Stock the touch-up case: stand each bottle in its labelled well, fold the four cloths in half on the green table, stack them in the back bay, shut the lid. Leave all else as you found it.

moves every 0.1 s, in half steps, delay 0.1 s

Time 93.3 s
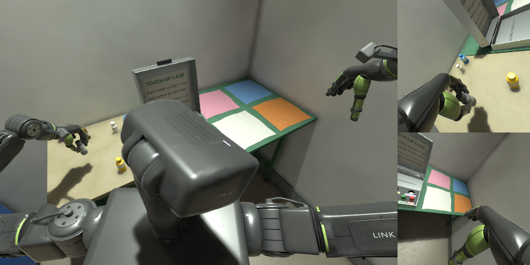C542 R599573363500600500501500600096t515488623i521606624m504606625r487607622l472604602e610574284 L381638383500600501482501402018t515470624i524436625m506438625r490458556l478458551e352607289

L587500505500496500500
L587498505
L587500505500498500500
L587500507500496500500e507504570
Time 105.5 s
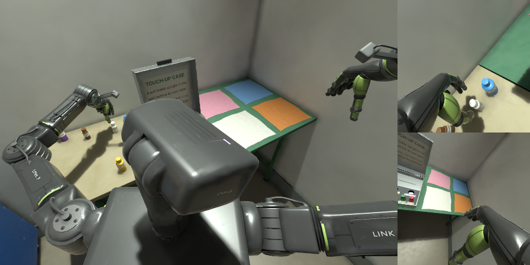C542 R599573364500600499501501600096t515488623i521606624m504606625r487607622l472604602e610574284 L384648443500600500522500402050t515486624i524421625m506421626r490460566l479461560e370606346

L498516500
hold
L500498498
hold
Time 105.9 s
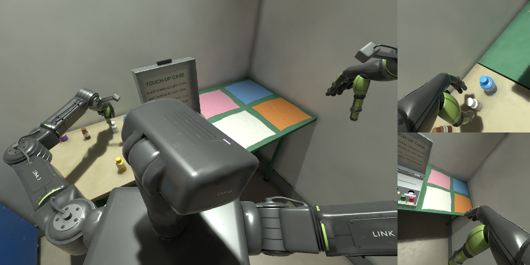C542 R599573364500600499501501600096t515488623i521606624m504606625r487607622l472604602e610574284 L384651443500600500522500402050t515486624i524421625m506421626r490460566l479461560e369608345

L500500498
L500508498
L500518496
L500526494
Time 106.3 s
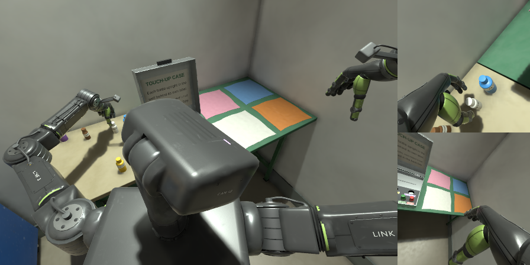C542 R599573364499600499501501600096t515488623i521606624m504606625r487607622l472604602e610574284 L384652442500600500522500403050t515486624i524421625m506421626r490460566l479461560e369608345

L500526496t501498500i500501500m500501500
L500522498
L500520498t500499500
L500518498t500495500i500502500m500503499r500500499l500500499
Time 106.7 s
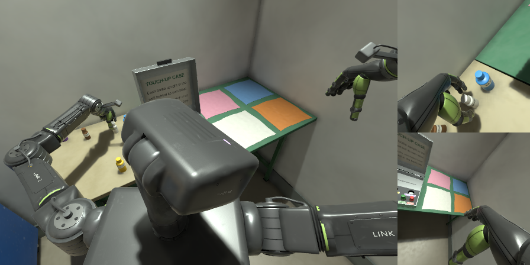C542 R599573364499600499501501600096t515488623i521606624m504606625r487607622l472604602e610574284 L384658442500600500522500402048t515485624i524421625m506422626r490460566l479461560e369611345

L498516498t500497500i500503500m500503500r499500500l501500500
L498516498t500496500m500503500r500500499
L500516500t500501500i500501500m500500501r500499500
L500508500t500501500i500501500m500500499
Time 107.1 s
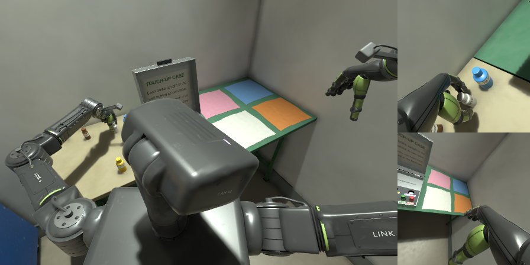C542 R599573364499600499501501600096t515488623i521606624m504606625r487607622l472604602e610574284 L384662441500600500522500402042t515481624i524424625m506425625r490460566l479461559e368612344

Lt500501500m500500499
L500498498t500495500i500505500m500506500
Lt500495500i500505500m500504500
Lt500495500i500505500m500504500
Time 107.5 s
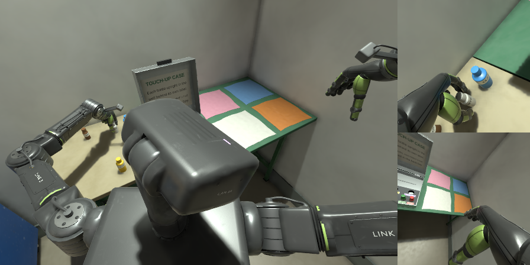C542 R599573364499600499501501600096t515488623i521606624m504606625r487607622l472604602e610574284 L384663442500600500522500402039t515480624i524426625m506427625r490459566l479461560e369613344

Lt500496500i500505500m500505500
Lt500496500i500505500
Lt500496500i500505500m500504500
Lt500496500i500505500m500505500
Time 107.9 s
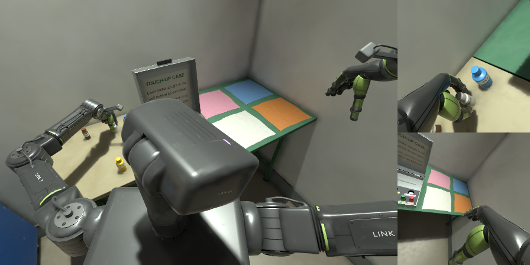C542 R599573364499600499501501600096t515488623i521606624m504606625r487607622l472604602e610574284 L384663442500600500522500402028t515475624i524433625m506433625r490459566l479461560e369613344

Lt500495500i500505500m500505500
Lt500495500i500506500m500505500
Lt499500500i500501500m500505500
Lt500496499i499503499m500501499
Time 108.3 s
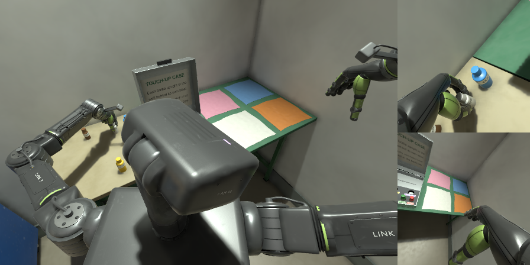C542 R599573364499600499501501600096t515488623i521606624m504606625r487607622l472604602e610574284 L384663442500600500522500402021t515473625i524437626m506437626r490459566l479461560e369613344

Lt501490497i499505498m500503498r500500498l500499498
Lt501485496i499506498m500504498r500500497l500500497
Lt501488497i499505498m500504498
Li499506498m500505498r500500497l501500497
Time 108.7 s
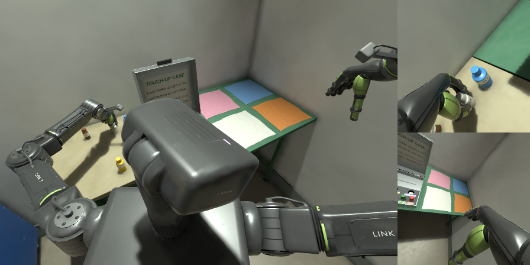C542 R599573364499600499501501600096t515488623i521606624m504606625r487607622l472604602e610574284 L384663442500600500522500402019t515471624i524437626m506437625r490459564l479461557e369613344

Lr500500497
Lt501489497l501499498
Lt501488497r500500497l500500498
Li499507498l500500498
Lr500500497l500500498
Lt502487497m500506498l500499498
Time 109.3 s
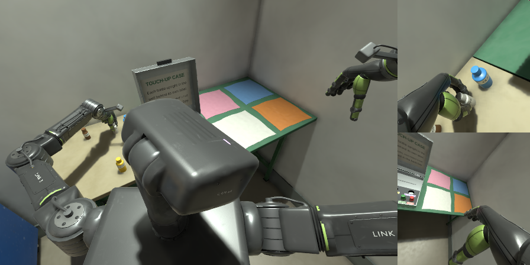C542 R599573364500600499501501600096t515488623i521606624m504606625r487607622l472604602e610574284 L384663442500600500522500402019t515471624i524437625m506437625r491460559l479460553e369613344

Lr499499498
hold
L500496500m499506498l500499499
L500484500t501486496i498508498r500499499
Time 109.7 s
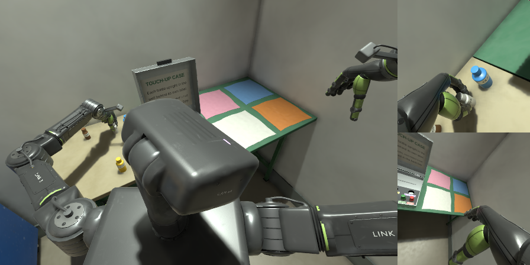C542 R599573364499600499501501600096t515488623i521606624m504606625r487607622l472604602e610574284 L384663442500600500522500402019t515471624i524437625m507438625r490459557l479459552e369613344

L500470498
L500458498r500499499
L500450498t502485496r500499499
L500444498e502476500
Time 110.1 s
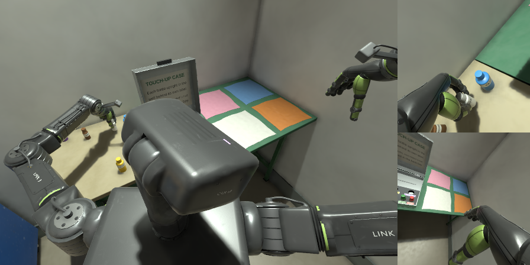C542 R599573364500600499501501600096t515488623i521606624m504606625r487607622l472604602e610574284 L384656442500600500522500402019t515471624i524437626m506438625r490458556l478459551e368611344

L500442498e502474502
L502444494e500480498
L507448489e500482498
L518456479500502500500e493484488
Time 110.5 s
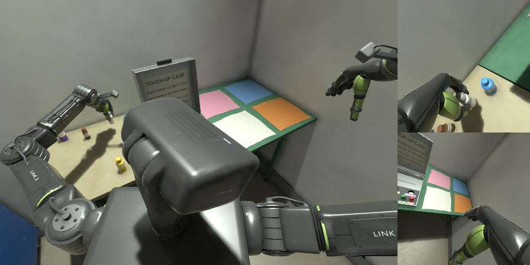C542 R599573364499600499501501600096t515488623i521606624m504606625r487607622l472604602e611573284 L385644441500600500522500402019t515471624i524437626m506438625r490458556l478459551e369606345

L529466464500504502500e486486479
L542478451500506502500e482492473
L552494440500506500500
L555496436500508500500
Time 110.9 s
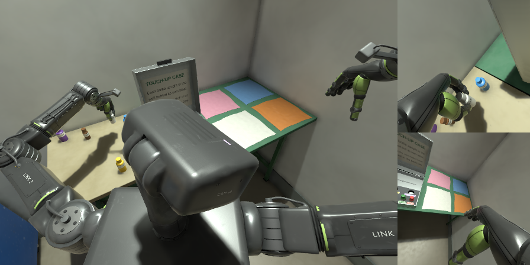C542 R599573364500600499501501600096t515488623i521606624m504606625r487607622l472604602e610574284 L393638432499600500519501402019t515471624i524437626m506438625r490457556l478459551e366604341

L555498434498508500500
L557500435498506498500
L557500435500506498500
L559500437500508500500
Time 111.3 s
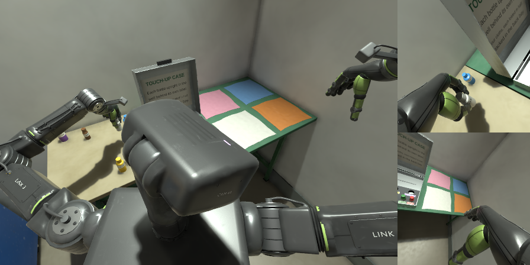C542 R599573364500600499501501600096t515488623i521606624m504606625r487607622l472604602e610574284 L405638418500600501514501401019t515471624i524437626m506438625r490457556l478459551e362604335

L562500441498508500500
L566500447498508500500
L570500451500508500500t501486496e509486513
L573500456500506498500e514484521
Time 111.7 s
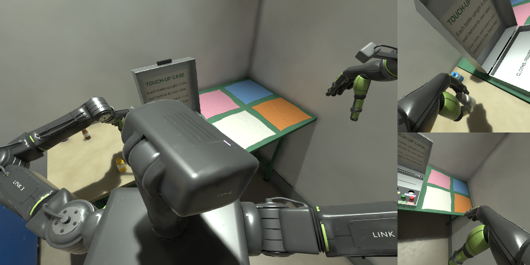C542 R599573364500600499501501600096t515488623i521606624m504606625r487607622l472604602e610574284 L419638405499600501508501400019t515471624i524437626m506438625r490457556l478459551e361604334

L575500460498506498500e523488534
L580500468498506500500
L580498474500504500500
L582500476500504500500
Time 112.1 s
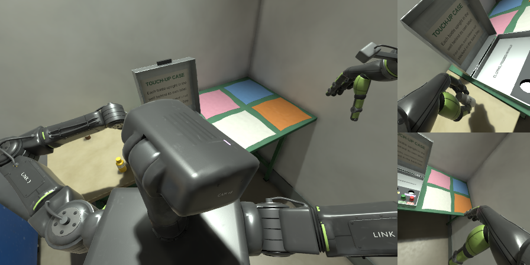C542 R599573363500600500501500600096t515488623i521606624m504606625r487607622l472604602e610573284 L437638397499600501504501400019t515471624i524437626m506438625r490457556l478459551e366601341

L582500476500506498500
L582500476500506498500
L582500476500506500500
L583498478500506500500e568482553
